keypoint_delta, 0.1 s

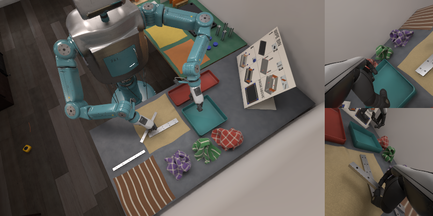R -123 967 345, 0 100 0, 92 0 -40, 4, tips 18 34 106, 18 60 107, 7 45 62. L 142 898 455, 0 100 0, -45 -1 89, 32, tips 15 -15 109, 15 -79 109, 6 -44 74. Base. Camera 1781, -4 90 44, 100 5 0

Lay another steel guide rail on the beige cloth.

R517501502504500500493500499t500505498i500496498m500500500 L500500500t500500500i500500500m500500500 B500500500
